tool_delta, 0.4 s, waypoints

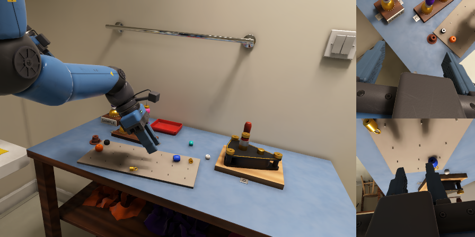R -45 323 597, 56 83 -4, 7 0 100, 33. L -390 160 759, 60 77 23, 36 0 -93, 94. Camera 399, 3 36 93, 100 -10 0

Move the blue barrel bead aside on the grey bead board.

R451535552480478475500 L500500500
